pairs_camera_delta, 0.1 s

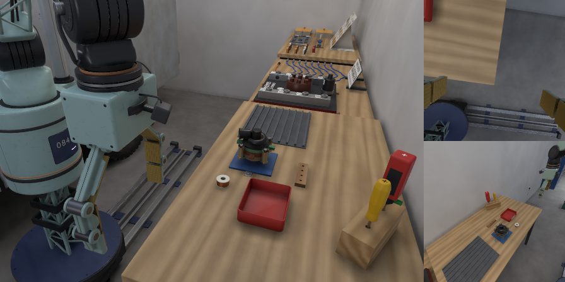R -146 126 549, -2 87 49, -33 46 -83, 176. Base. Camera 568, 2 -87 -49

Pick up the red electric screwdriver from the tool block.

position x=+0 y=-22 z=-12 rotation rx=+0.0 ry=+0.0 rz=+0.0
